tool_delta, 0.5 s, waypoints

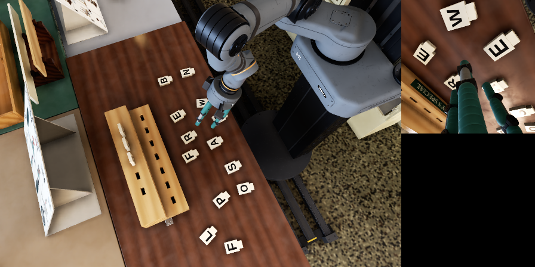R 28 946 436, -33 93 -15, 81 36 47, 54. Base. Camera 1013, 1 93 37, 100 -1 0

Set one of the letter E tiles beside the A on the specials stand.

R505561507458496495500
